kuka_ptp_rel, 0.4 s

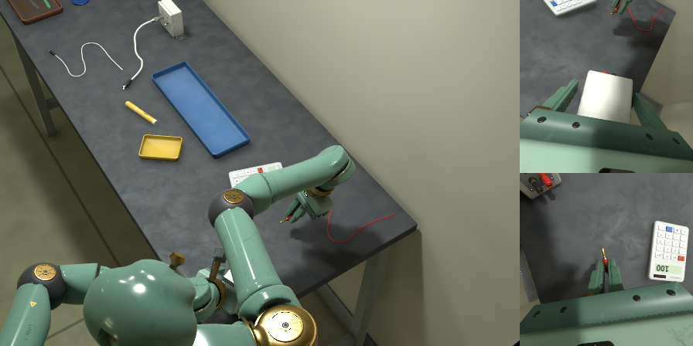R joints 91 -4 101 81 -31 -122 39, 491 -440 69, 14 38 -91, 95 20 23, 8. L joints 87 -16 -111 92 -164 63 61, 361 -257 61, 40 -59 -71, -83 -56 0, 97. Torso joints 330. Base. Camera -378 -28 1414, 59 -22 -78, -35 -94 0

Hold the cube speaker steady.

R: PTP_REL {A1 0.05, A2 -3.87, A3 2.27, A4 11.11, A5 6.20, A6 -5.39, A7 -15.60}
R: GRIP(0.0)
L: PTP_REL {A1 0.49, A2 -0.67, A3 -1.88, A4 -0.61, A5 -0.36, A6 -1.29, A7 2.69}
L: GRIP(77.5)
